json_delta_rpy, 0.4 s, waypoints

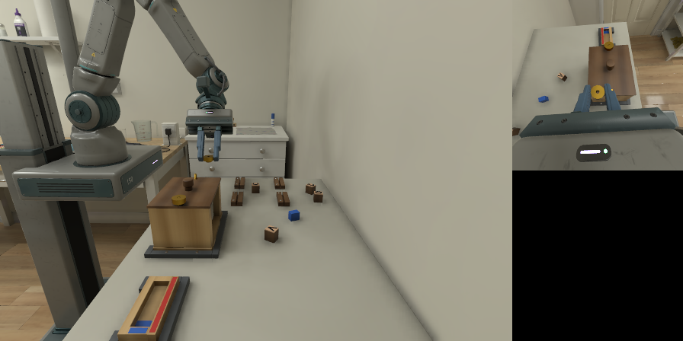R 449 -218 159, 4 -71 -71, -100 -6 0, 25. Base. Camera 564 -781 316, -1 95 -32, 100 1 1

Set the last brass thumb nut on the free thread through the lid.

{"arm": {"position": {"x": -30.2, "y": 25.1, "z": -12.5}, "rotation": {"roll": 0.0, "pitch": 0.6, "yaw": -1.5}, "grip": 0.00}}
